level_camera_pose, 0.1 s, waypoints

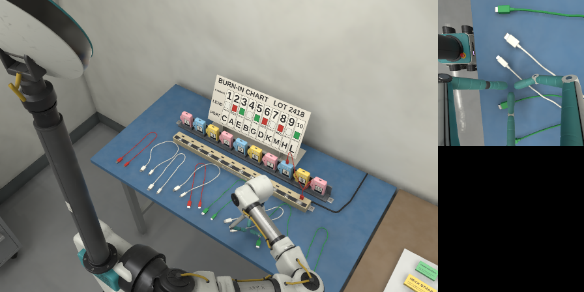R 49 1513 866, -13 99 -2, 91 13 40, 16, tips 0 -15 167, 12 7 168, -12 7 168. Base. Camera 2300, -3 75 66, 100 4 0
R512878467487599498591513540016t500500500i500500500m500500500 B500500500

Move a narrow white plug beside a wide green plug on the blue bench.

R505875471466594495593534514015t500501500 B499500500
